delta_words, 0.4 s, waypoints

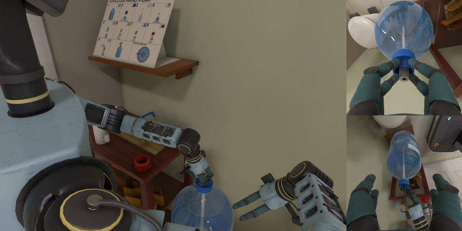R 247 559 483, -31 84 45, -83 0 -56, 112, tips 19 -66 131, 19 66 131, -19 66 131, -19 -66 131. L 103 627 664, 26 94 22, -64 0 77, 14, tips 19 15 131, 19 -15 131, -19 -17 132, -19 17 132. Base. Camera 1453, -1 46 89, 100 1 0

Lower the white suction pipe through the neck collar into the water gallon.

R away 1 tipaway 0 L down 3 near 1 tipaway 0 open 1t500500500i500501500m500507498r500495498 B500500500
